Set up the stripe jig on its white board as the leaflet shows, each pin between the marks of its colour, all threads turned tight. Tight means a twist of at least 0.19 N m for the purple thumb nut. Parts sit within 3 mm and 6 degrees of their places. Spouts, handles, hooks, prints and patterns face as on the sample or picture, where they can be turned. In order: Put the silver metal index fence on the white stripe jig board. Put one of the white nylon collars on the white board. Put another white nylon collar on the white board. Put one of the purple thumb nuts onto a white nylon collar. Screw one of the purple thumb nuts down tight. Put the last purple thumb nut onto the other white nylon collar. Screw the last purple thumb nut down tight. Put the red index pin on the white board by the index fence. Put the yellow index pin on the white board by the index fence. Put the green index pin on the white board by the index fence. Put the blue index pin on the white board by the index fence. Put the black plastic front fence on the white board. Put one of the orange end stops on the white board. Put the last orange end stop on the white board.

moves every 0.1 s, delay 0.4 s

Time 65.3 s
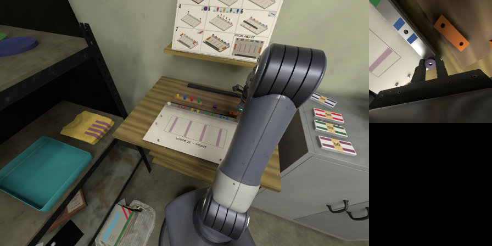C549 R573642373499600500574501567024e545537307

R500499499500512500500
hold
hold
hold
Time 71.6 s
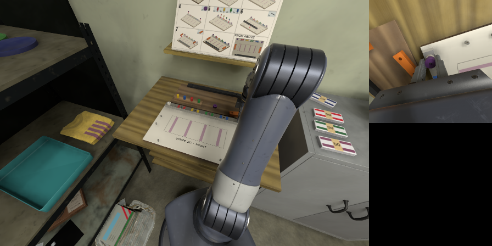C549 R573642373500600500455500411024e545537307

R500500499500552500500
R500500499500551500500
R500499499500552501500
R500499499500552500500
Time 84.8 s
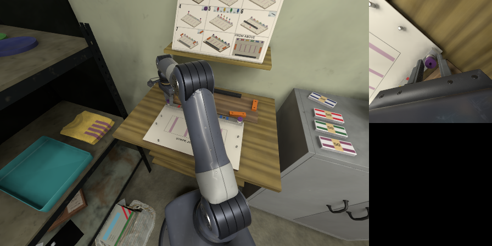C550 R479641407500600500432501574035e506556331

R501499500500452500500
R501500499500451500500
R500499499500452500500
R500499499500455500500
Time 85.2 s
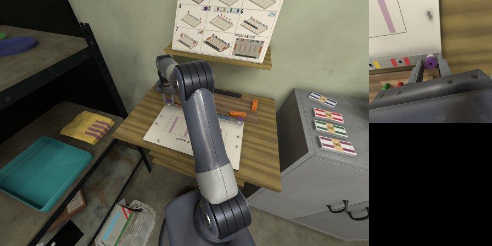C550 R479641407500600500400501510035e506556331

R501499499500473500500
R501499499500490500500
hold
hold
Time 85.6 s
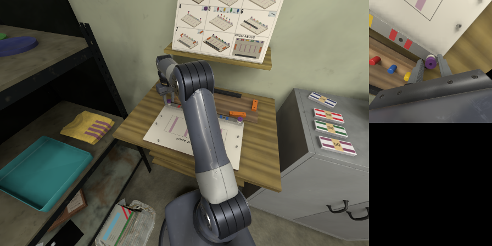C550 R479641407500600500425500434035e506556331

R501500499500501500465
R500500499500505501500
R500499499500522501500
R501499499500540500500
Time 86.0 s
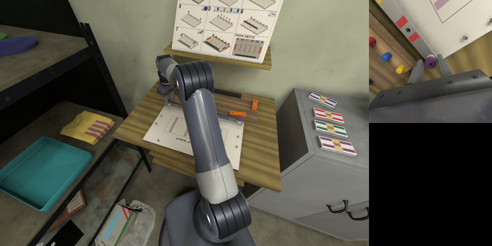C550 R479641407500600500437500422035e506556331

R501499499500549500500
R501499499500551500500
R501499499500550500500
R501499499500550500500
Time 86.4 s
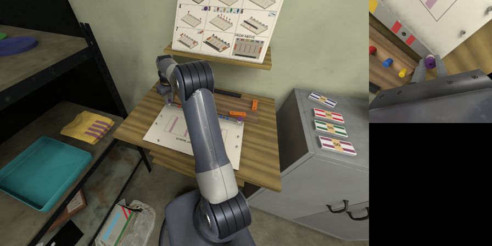C550 R479641407500600500421500439024e506556331

R501499499500550500500
R501499499500551500500
R501499499500550500500
R501499499500551501500
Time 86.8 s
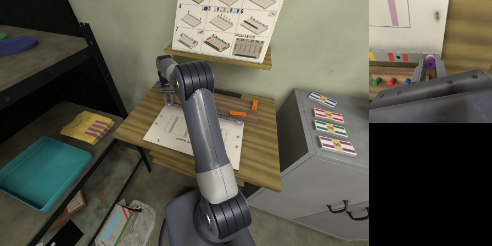C550 R479641407500600500401500510024e506556331

R501499499500550501500
R501499499500551500500
R501499499500551500500
R501499499500550500500
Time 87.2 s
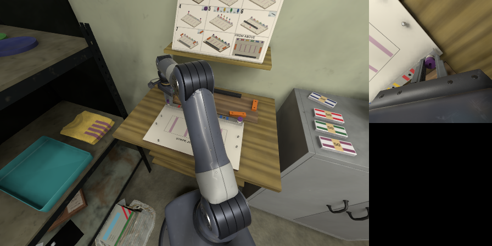C550 R479641407500600500435500576024e506556331

R501499499500550500500
R501499499500551501500
R501499499500550501500
R501499499500547500500
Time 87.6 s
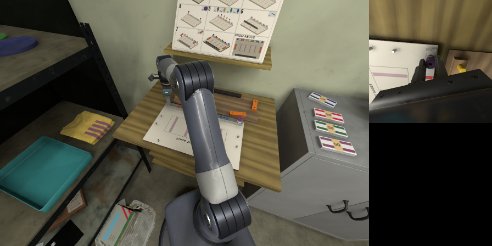C550 R479641407500600500507500600024e506556331

R501499499500530500500
hold
hold
hold
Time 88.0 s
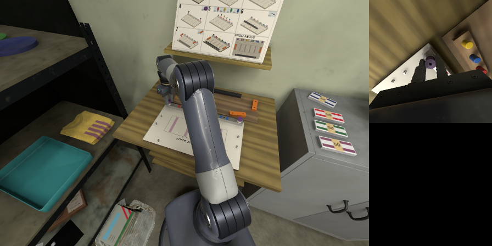C550 R479641407500600500579500562024e507556331

R501499499500500500510
R501499499500500500508
hold
hold
R500499500500488500500
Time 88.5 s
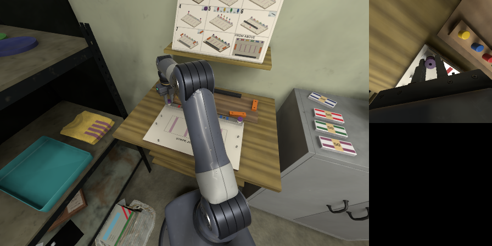C550 R479641407500600500584500554024e506556331

R500499500500466500500
R500499499500450500500
R501499499500446500500
R501499499500445500500
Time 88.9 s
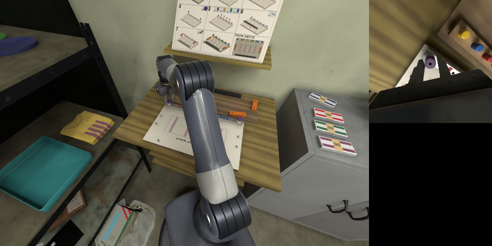C550 R479641407500600500584500554032e506556331

R501499499500445500500
R501499499500445500500
R501499499500445500500
R501499499500446500500
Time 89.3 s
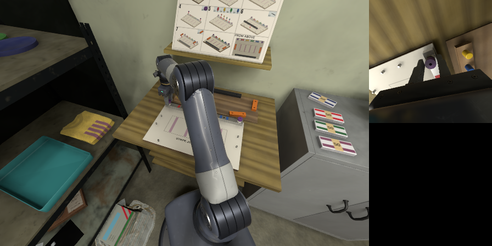C550 R479641407500600500534500594032e506556331

R500499499500446500500
R500499499500446500500
R501500499500445500500
R501499500500445500500
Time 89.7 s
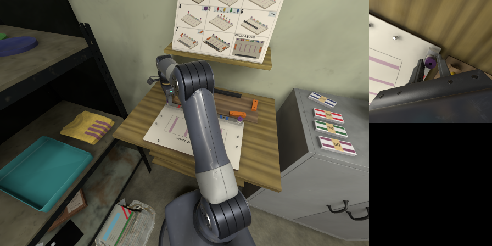C550 R479641407500600500453500588032e506556331

R501499500500446500500
R501499499500446500500
R501499499500445500500
R501499499500445500500
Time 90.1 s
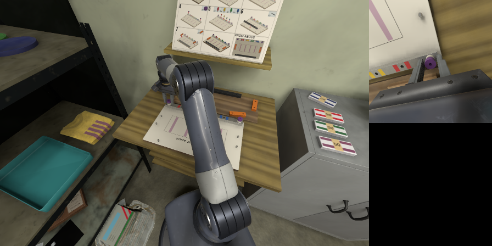C550 R479641407500600500403500525032e506556331

R500499499500446500500
R500499499500446500500
R501499499500445501500
R501499499500445501500
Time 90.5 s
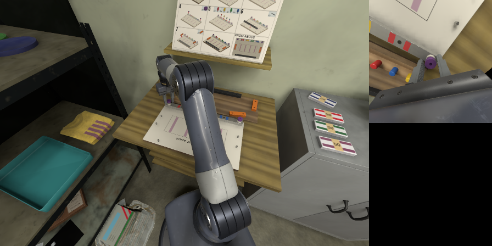C550 R479641407500600499416500445032e506556331

R501499500501445500500
R500499499501445500500
R501499499500445500500
R501499499500446500500
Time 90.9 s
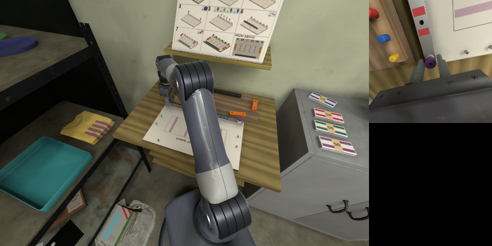C550 R479641407500600499483499401032e506556331

R501500499501446500500
R500499499501445500500
R500499499500445500500
R501499500500457500500
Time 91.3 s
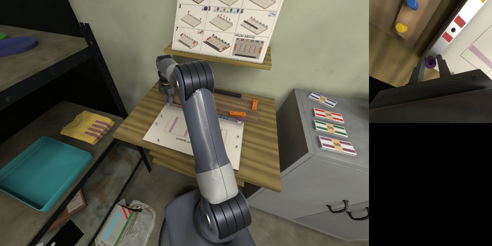C550 R479641407500600500562500422032e506556331

R501499500500480500500
R501499499
hold
R501499499500500500468
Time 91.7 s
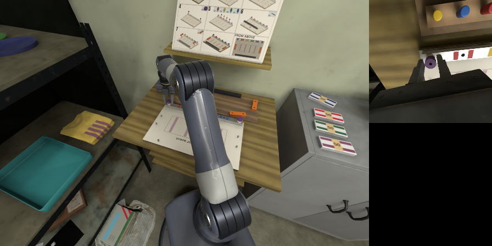C550 R479641407500600500600500501032e506556331

hold
hold
hold
R501499499500513500500
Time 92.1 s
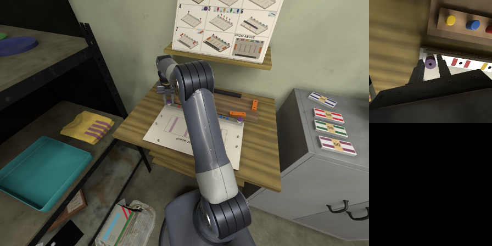C550 R479641407500600500599500511032e506556331

R501499499500535500500
R501499499500549500500
R501499499500553500500
R501499499500554500500
